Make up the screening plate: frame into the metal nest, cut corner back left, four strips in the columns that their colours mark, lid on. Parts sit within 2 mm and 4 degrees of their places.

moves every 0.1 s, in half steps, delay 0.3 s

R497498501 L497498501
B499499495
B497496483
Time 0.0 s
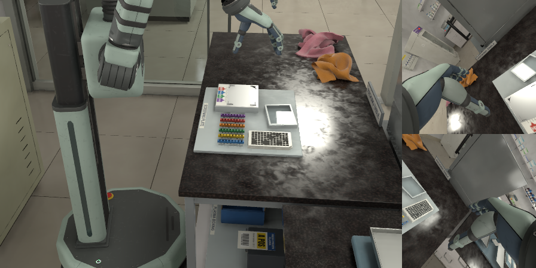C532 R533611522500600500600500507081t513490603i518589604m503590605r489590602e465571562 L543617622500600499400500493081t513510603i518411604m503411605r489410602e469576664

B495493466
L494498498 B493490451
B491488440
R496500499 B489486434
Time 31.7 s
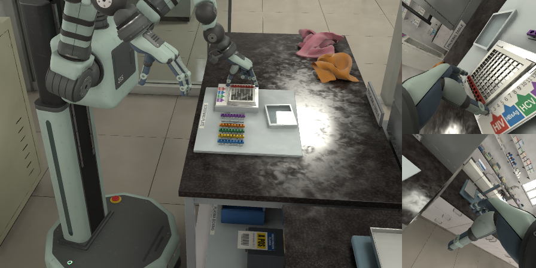C532 R482611476500600501595500469081t513490603i518589604m503590605r489590602e433571538 L534684622501600501400501508060t512510603i513412604m505464560r492466554e496599676

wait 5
L497490497
L495474490
L493470467
L488476436
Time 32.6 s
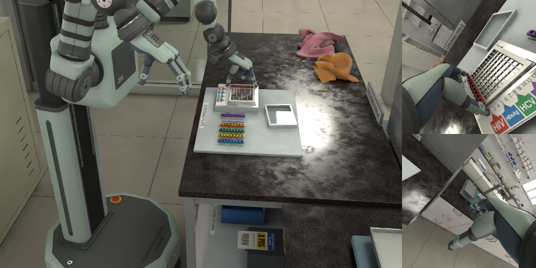C532 R482611476500600501595500469081t513490603i518589604m503590605r489590602e433571538 L534684622501600501400501508059t513510603i513414605m505464562r492466555e496598676

L485486411
L483492399499500497500e515482394
L481496398
L482498401
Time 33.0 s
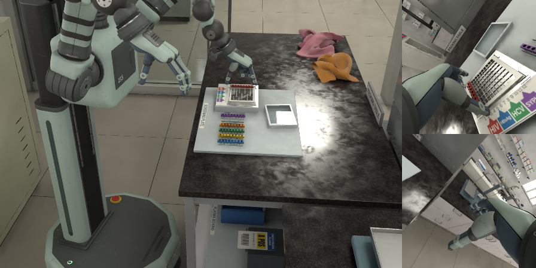C532 R482611476500600500595500469081t513490603i518589604m503590605r489590602e433571538 L532679612501600501400501508059t513510603i513413605m505464562r492466555e496592663

L482498401
L482498401498502499500
L482498401
L482498401
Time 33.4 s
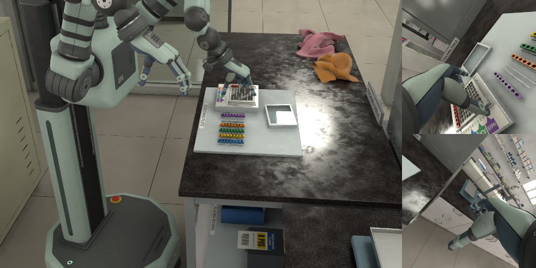C532 R482611476500600501595500469081t513490603i518589604m503590605r489590602e433571538 L528678589502600500400502508059t513510603i513413604m505464562r492466555e496590640

L482498401498500499500e484522414
L482496401
L483504406
L484518414
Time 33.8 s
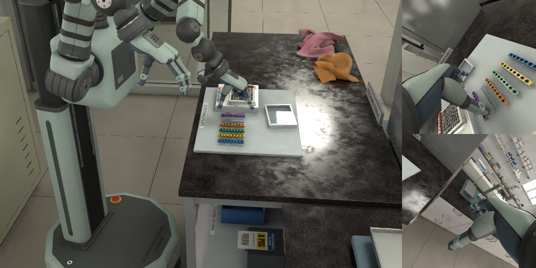C532 R482611476500600501595500469081t513490603i518589604m503590605r489590602e433571538 L524678567501600500400501509060t513510603i513413604m505464562r492466555e492593620

L490530438
L496536471
L500528496
L499512502498502499500
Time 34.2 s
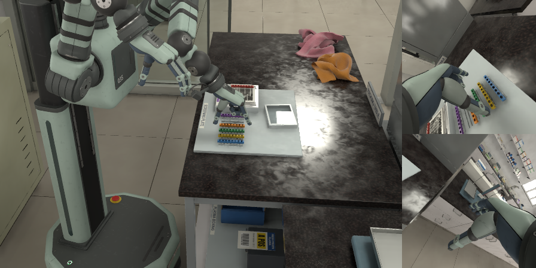C532 R482611475500600501595500469081t513490603i518589604m503590605r489590602e433571538 L520681547501600500400501509060t513510603i513413604m505464562r492466555e487600604

hold
hold
hold
hold
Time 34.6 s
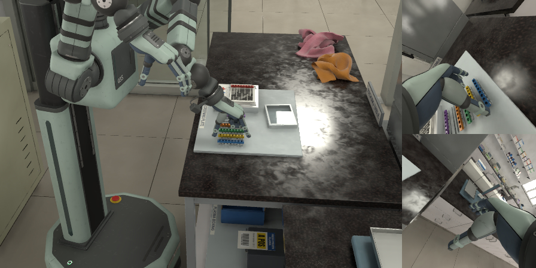C532 R482611476500600501595500469081t513490603i518589604m503590605r489590602e433571538 L520686545502600499400502510060t513510603i513413604m505464562r492466555e487602603

L499498504
L500498506
hold
hold
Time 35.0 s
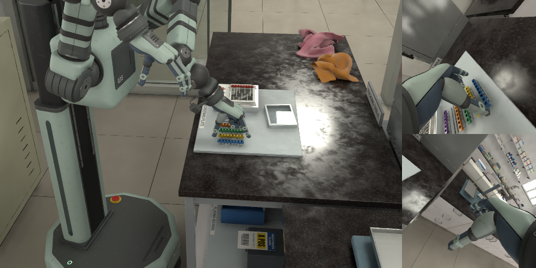C532 R482611476500600501595500469081t513490603i518589604m503590605r489590602e433571538 L520686545502600499400502510060t513510603i513412604m505464562r492466555e487602603

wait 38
L497514503
L494528504499500502500
L497526503
L499514502
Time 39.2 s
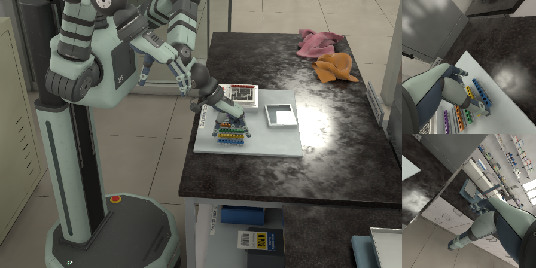C532 R482611476500600501595500469081t513490603i518589604m503590605r489590602e433571538 L520686545502600499400502510060t513510603i513412604m505464562r492466555e488603603

hold
hold
hold
hold
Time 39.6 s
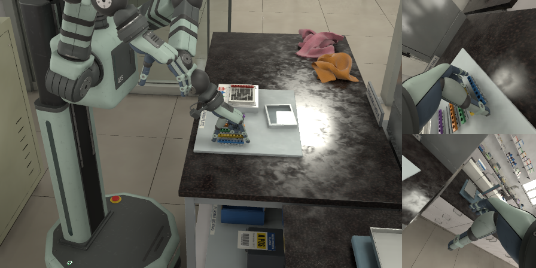C532 R482611476500600501595500469081t513490603i518589604m503590605r489590602e433571538 L520691546501600499400501510060t513510603i513412604m505464562r492466555e489605602

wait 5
Lt500493501i500502500
Lt500490501i500505501
Li500508501
Lt500497501i500501500
Lt500495501i500502500m500500499
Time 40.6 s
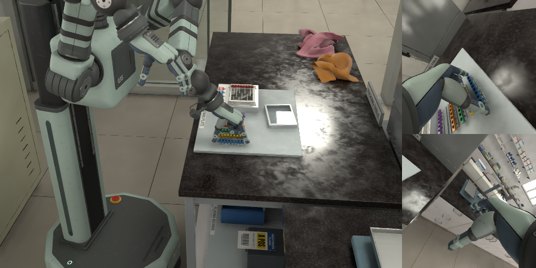C532 R482611476500600501595500469081t513490603i518589604m503590605r489590602e433571538 L520691545501600499400501510053t513505604i513416606m505464562r492466555e489605602

Lt500494501m500500498r500500498
Lt500492501m500500497
Lt500493501r500500497
L499498504
L499482504m500500498
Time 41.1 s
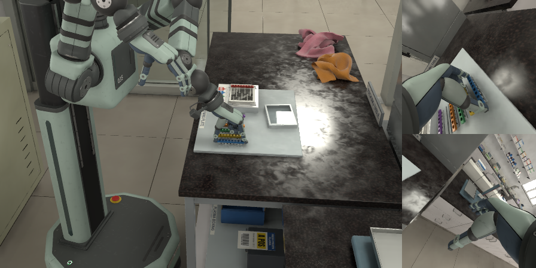C532 R482611476500600501595500469081t513490603i518589604m503590605r489590602e433571538 L520691545501600499400501510051t513505604i513418606m505464560r492466554e489605602

L500464506
L502444522
L507434543
L512452569
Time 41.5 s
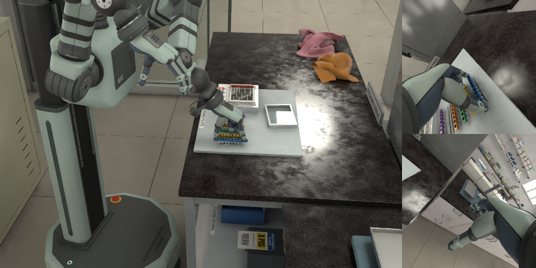C532 R482611476500600501595500469081t513490603i518589604m503590605r489590602e433571538 L520687546501600499400501510051t513504604i513418606m505464558r492466552e488602603

L515478589e530474578
L515494600
L517498601
L517500601501498503500
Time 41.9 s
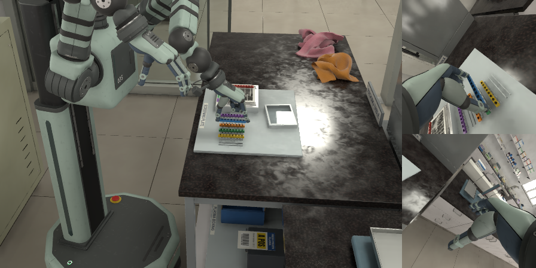C532 R482611476500600501595500469081t513490603i518589604m503590605r489590602e433571538 L522678559501600499400501510051t513504604i513418606m505464558r492466552e491594617

L515500600
L515500600
L515500600e513504595
L516500598
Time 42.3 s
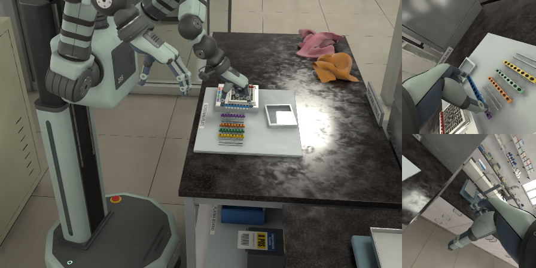C532 R482611476500600501595500469081t513490603i518589604m503590605r489590602e433571538 L527677583500600499400500509051t513504604i513418606m505464558r492466552e496591636

L516502598
L515504596
L512508586
L507516559
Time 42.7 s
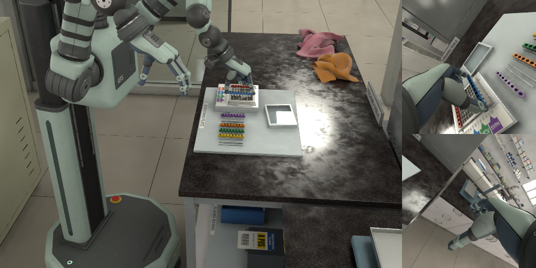C532 R482611476500600501595500469081t513490603i518589604m503590605r489590602e433571538 L531678602501600499400501509051t513504604i513418606m505464558r492466552e497592657

L504522529
L501516509
hold
hold
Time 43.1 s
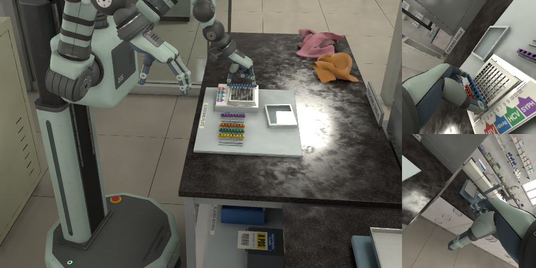C532 R482611476500600500595500469081t513490603i518589604m503590605r489590602e433571538 L533681615501600499400501509051t513504604i513418606m505464558r492466552e496596671

hold
hold
hold
hold
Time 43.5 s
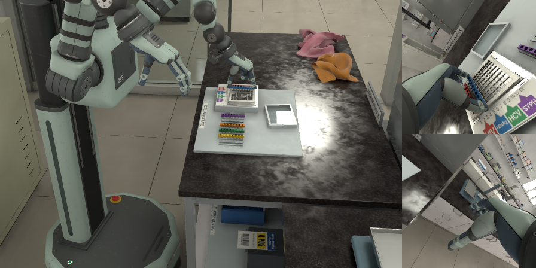C532 R482611476500600501595500469081t513490603i518589604m503590605r489590602e433571538 L533682615501600499400501509051t513504604i513418606m505464558r492466552e497596671

L498498499
hold
L498500499
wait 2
L497500501499500497500
L497500501498502495500
L497504501497502497500
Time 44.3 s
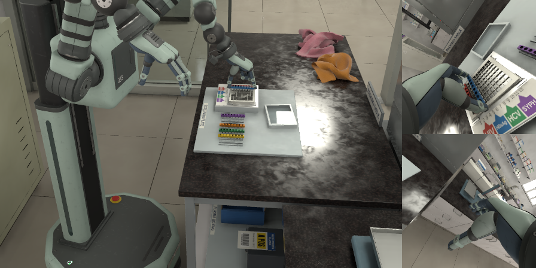C532 R482611476500600501595500469081t513490603i518589604m503590605r489590602e433571538 L533682615501600499400501509051t513504604i513417606m505464558r492466552e497596670

L497508501
L497510501
L498508499
L498504499
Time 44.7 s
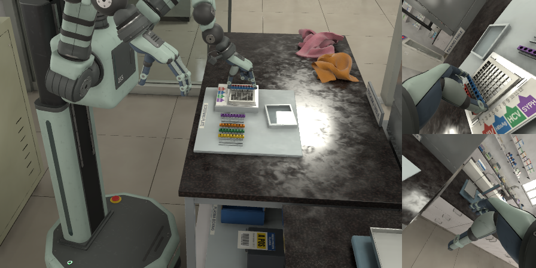C532 R482611476500600501595500469081t513490603i518589604m503590605r489590602e433571538 L533682615503600498401503510051t513504604i513417606m505464558r492466552e497597671

hold
hold
Lt500497500i500501500
Lt500501500i500499500
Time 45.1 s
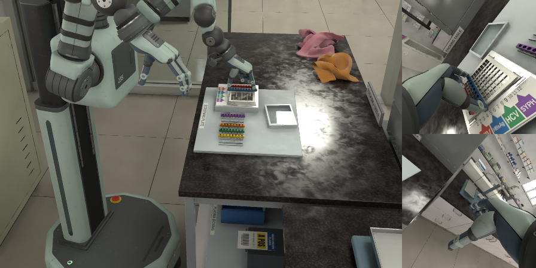C532 R482611476500600501595500469081t513490603i518589604m503590605r489590602e433571538 L533684615503600498400503510051t513504604i513417606m505464558r492466552e498597670

hold
hold
Lt500501500i500499499
Li500498499
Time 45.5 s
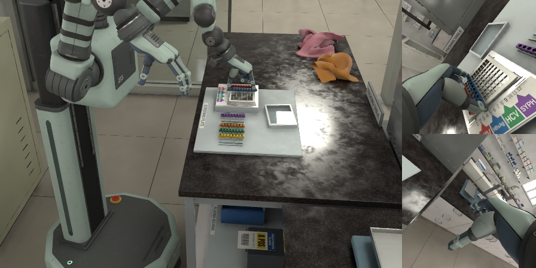C532 R482611476500600501595500469081t513490603i518589604m503590605r489590602e433571538 L533684615503600498400503510052t513505604i513417606m505464558r492466552e498597670

Lt500505499i500497499
Lt500505499i500495498m500500502r500500502
Li500493498m500500504r500500503
Lt500501500i500495498
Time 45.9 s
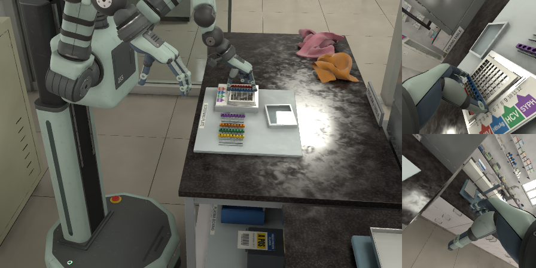C532 R482611476500600501595500469081t513490603i518589604m503590605r489590602e433571538 L533684615503600498400503510054t513507604i513417606m505464558r492466552e498597670

hold
Lm500500501
Lm500500501r500500501
hold
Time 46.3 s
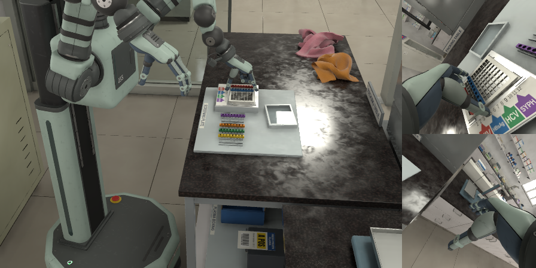C532 R482611476500600501595500469081t513490603i518589604m503590605r489590602e433571538 L533684615503600498401503510060t513511603i513413605m505464561r492466555e498597670

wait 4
L499490497e502502501
L497474492
L490470470
L485474434
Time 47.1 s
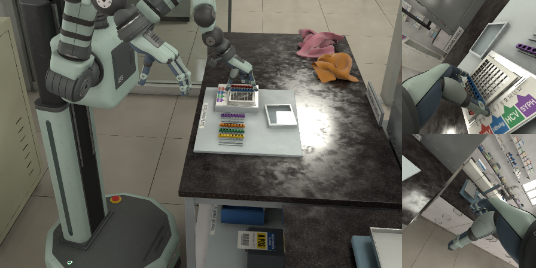C532 R482611476500600501595500469081t513490603i518589604m503590605r489590602e433571538 L533684614503600498401503510059t513511603i513414605m505464562r492466555e498597670

L481484409
L479494400
L479498400502498501500e502496389
L479498400
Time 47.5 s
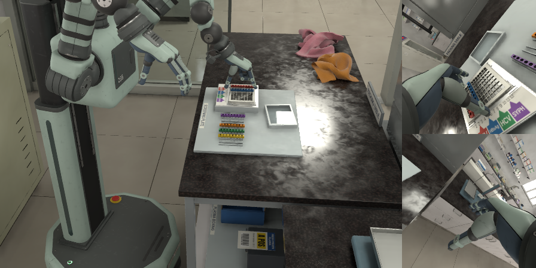C532 R482611476500600500595500469081t513490603i518589604m503590605r489590602e433571538 L531678605503600497401503510059t513511603i513414605m505464562r492466555e497592658

L479498400500500500500
L478496401
L479506404
L483520412
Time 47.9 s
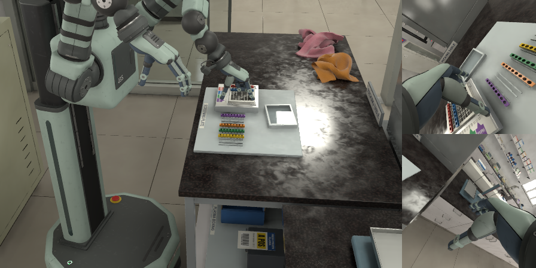C532 R482611476500600501595500469081t513490603i518589604m503590605r489590602e433571538 L526678582502600499400502509059t513511603i513414605m505464562r492466555e496591634

L487530435
L493536469
L498528495
hold
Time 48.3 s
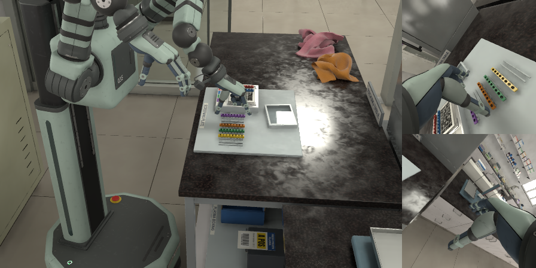C532 R482611475500600501595500469081t513490603i518589604m503590605r489590602e433571538 L522681562502600499400502509059t513511603i513414605m505464562r492466555e492595616

hold
hold
L499500502
L499508502
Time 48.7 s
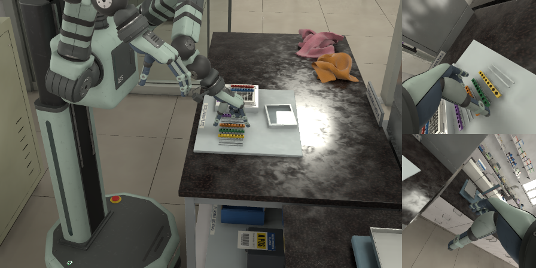C532 R482611476500600501595500469081t513490603i518589604m503590605r489590602e433571538 L521686560502600499400502509059t513511603i513414605m505464562r492466555e493598614

L497520503501500503500
L496524505
L497518503
L497510501
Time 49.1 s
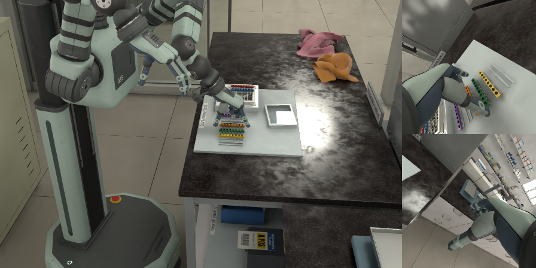C532 R482611476500600501595500469081t513490603i518589604m503590605r489590602e433571538 L521687560501600499400502509059t513511603i513414605m505464562r492466555e493599614

hold
hold
hold
hold
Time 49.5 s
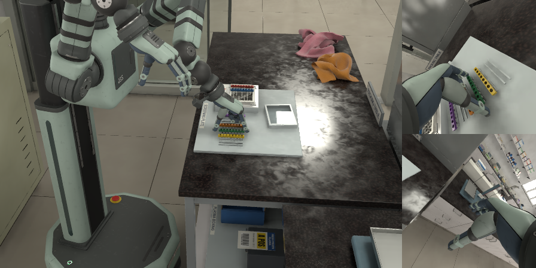C532 R482611476500600501595500469081t513490603i518589604m503590605r489590602e433571538 L521691560500600499400501509059t513511603i513414605m505464562r492466555e494600613

hold
L499498504
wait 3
Lt500497501i500503500
Lt500493501i500505500
Lt500490501i500504500
Lt500496501i500498499
Lt500495502i500501500m500500499r500500499
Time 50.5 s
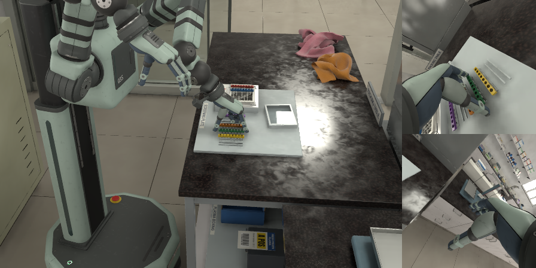C532 R482611476500600501595500469081t513490603i518589604m503590605r489590602e433571538 L521691560501600499400501509054t513508604i513419606m505464562r492466555e494600613

Li500501500m500500498r500500498
Lt500494501m500500497
Lr500500497
L499490504e505500508
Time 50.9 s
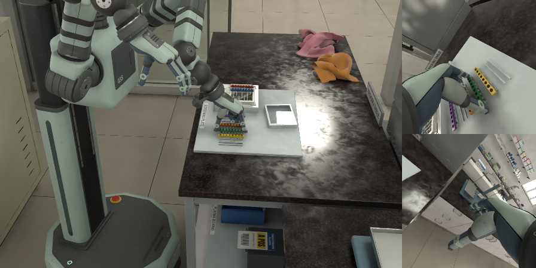C532 R482611476500600501595500469081t513490603i518589604m503590605r489590602e433571538 L521691560501600499400501509053t513507604i513420606m505464561r492466554e494600613

L500472504m500500498
L503452514
L506436530
L509442555
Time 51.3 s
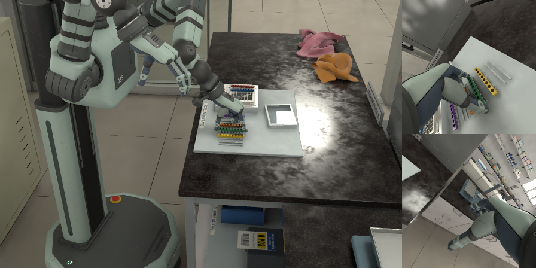C532 R482611476500600501595500469081t513490603i518589604m503590605r489590602e433571538 L521688561500600499400501509053t513507604i513419606m505464559r492466552e494599614

L516466581
L521488596
L521498600e522496594
L519500600
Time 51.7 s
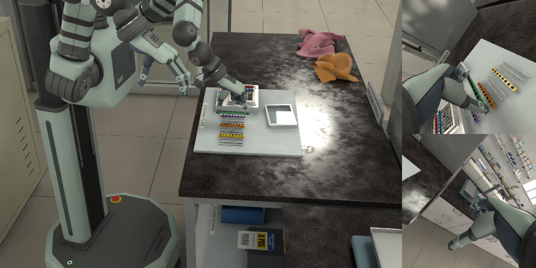C532 R482611476500600501595500469081t513490603i518589604m503590605r489590602e433571538 L524678571501600499400501509053t513507604i513419606m505464558r492466552e494592627

L519500600
L519502595499500502500
L519506591
L515514572
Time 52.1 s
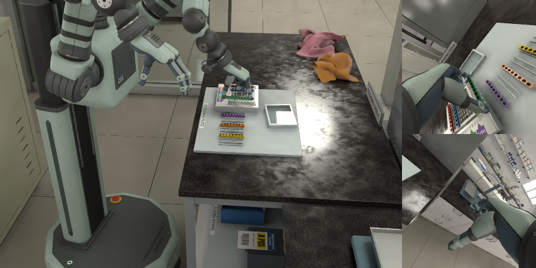C532 R482611476500600501595500469081t513490603i518589604m503590605r489590602e433571538 L529677592501600499400501509053t513507604i513419606m505464558r492466552e497591648

L507522543
L502520518
hold
hold
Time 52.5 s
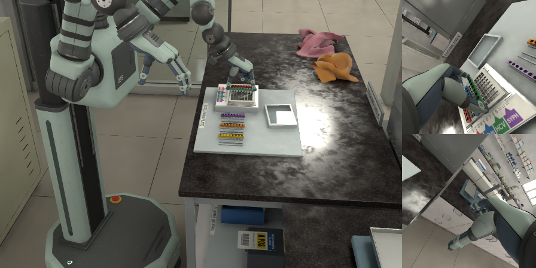C532 R482611476500600500595500469081t513490603i518589604m503590605r489590602e433571538 L533680608500600498400501509053t513507604i513419606m505464558r492466552e497594663

hold
hold
L498498499501498498500
L499498497501498496500
L499500497
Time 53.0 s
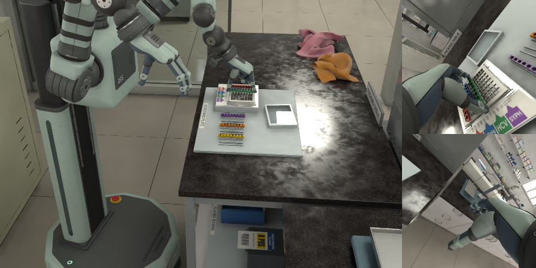C532 R482611476500600501595500469081t513490603i518589604m503590605r489590602e433571538 L533682608500600499400500509053t513507604i513419606m505464558r492466552e498595664

L498502499
L497506501
L497508501
L499508502
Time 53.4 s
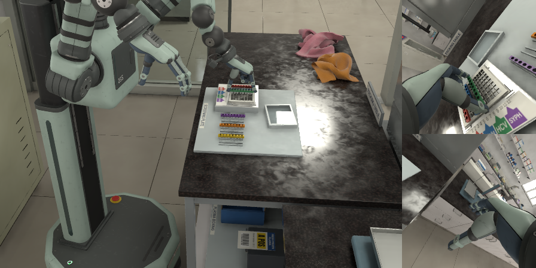C532 R482611476500600501595500469081t513490603i518589604m503590605r489590602e433571538 L533682608502600499400502508053t513507604i513419606m505464558r492466552e498594662

L499506502
L497504501
hold
hold
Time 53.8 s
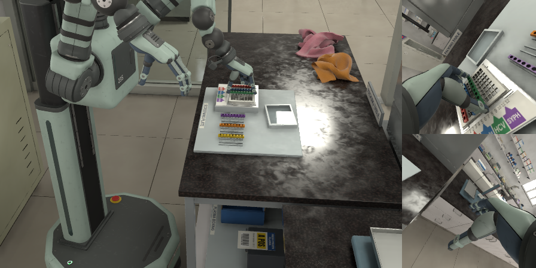C532 R482611476500600501595500469081t513490603i518589604m503590605r489590602e433571538 L533683608502600499400502508052t513507604i513419606m505464558r492466552e499595661

hold
hold
hold
hold
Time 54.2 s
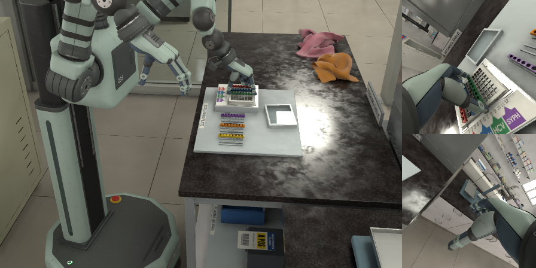C532 R482611476500600501595500469081t513490603i518589604m503590605r489590602e433571538 L533684608502600499400502508052t513506604i513419606m505464558r492466552e499595661

hold
Lt500498501
Lt500501500i500499500
hold
Li500499500
Lt500501500i500499500
Li500499500
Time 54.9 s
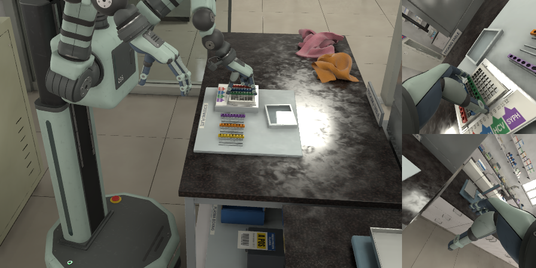C532 R482611476500600501595500469081t513490603i518589604m503590605r489590602e433571538 L533684608502600499400502508054t512508604i513418606m505464558r492466552e499595661

Lt500503499i500497499
Li500498499
Lt500503499i500497499m500500502r500500502
Lt500501500i500496499m500500503
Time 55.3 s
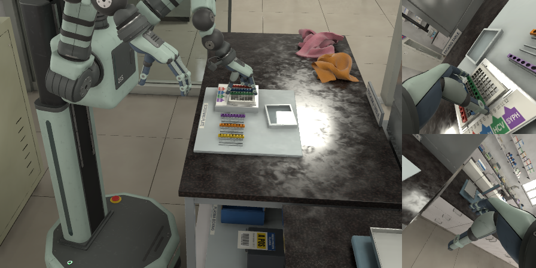C532 R482611476500600501595500469081t513490603i518589604m503590605r489590602e433571538 L533684608502600499400502508056t512509604i513417606m505464558r492466552e499595661

Lm500500504r500500503
Li500498499
hold
Li500499500
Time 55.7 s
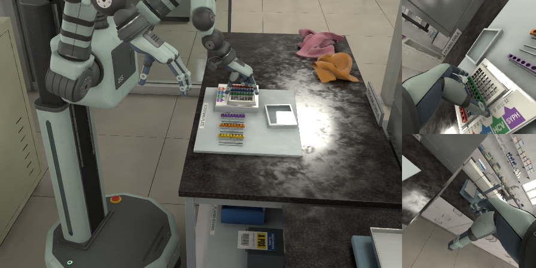C532 R482611476500600501595500469081t513490603i518589604m503590605r489590602e433571538 L533684608502600499400502508061t512511603i513412604m505464560r492466554e499595661

L496492499
L496478494e496494500
L490472477e496488483
L480476452e495482451
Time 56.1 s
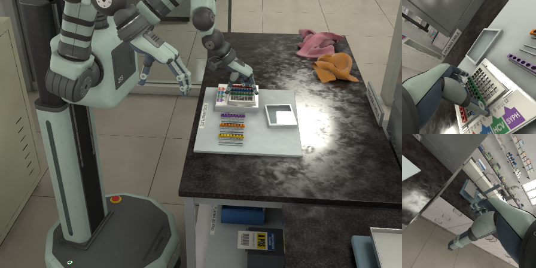C532 R482611476500600501595500469081t513490603i518589604m503590605r489590602e433571538 L533683607502600499400502508060t512511603i513412604m505464562r492466555e499595661

L473484430e495482425
L470492416e495488412
L471506420500502500500
L474524434
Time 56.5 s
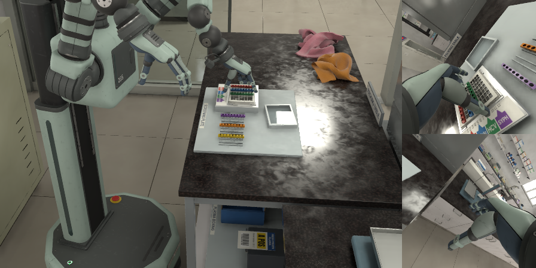C532 R482611476500600500595500469081t513490603i518589604m503590605r489590602e433571538 L529679598502600499400502508061t512511603i513411604m505464562r492466555e497591652

L483534455
L493534480
L497524497
L499510504
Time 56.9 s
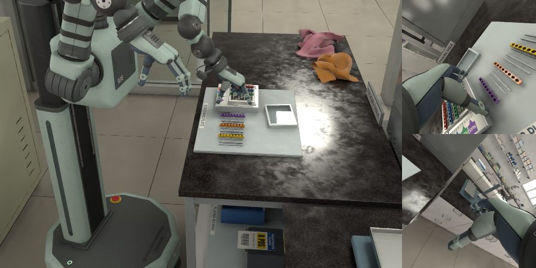C532 R482611475500600501595500469081t513490603i518589604m503590605r489590602e433571538 L524683583501600500400501509061t512511603i513411604m505464562r492466555e497593635

hold
hold
hold
hold
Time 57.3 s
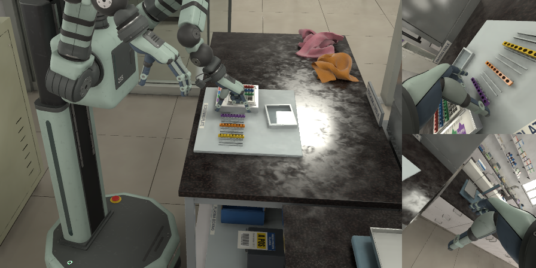C532 R482611476500600501595500469081t513490603i518589604m503590605r489590602e433571538 L523686583501600499400501509061t512511603i513411604m505464562r492466555e498594633

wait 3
L501512503
L501524503
L499522502
L499514502
hold
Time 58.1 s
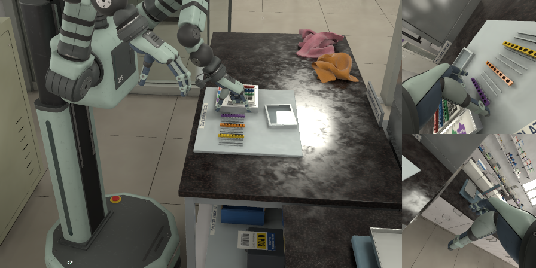C532 R482611476500600501595500469081t513490603i518589604m503590605r489590602e433571538 L524688583501600499400501509061t512511603i513411604m505464562r492466555e499596632

hold
hold
Lt500497501i500503501
Lt500493501i500506501
